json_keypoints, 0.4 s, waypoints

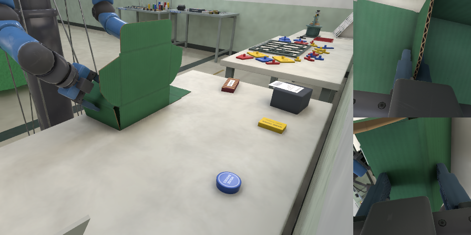R 427 -124 97, 0 75 -67, 0 -67 -75, 70. L 434 129 20, 37 0 -93, 2 -100 1, 7. Base. Camera 1028 -570 408, -50 73 -47, 81 59 4
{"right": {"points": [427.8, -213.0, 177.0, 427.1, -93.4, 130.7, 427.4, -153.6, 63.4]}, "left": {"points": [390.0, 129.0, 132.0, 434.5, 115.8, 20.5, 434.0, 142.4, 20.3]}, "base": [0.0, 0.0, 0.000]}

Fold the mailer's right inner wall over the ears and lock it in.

{"right": {"points": [432.4, -149.3, 195.5, 431.7, -63.1, 101.8, 432.1, -141.1, 68.4]}, "left": {"points": [389.9, 129.2, 125.3, 435.2, 119.8, 14.1, 434.8, 139.7, 14.1]}, "base": [-0.2, -0.1, 0.000]}
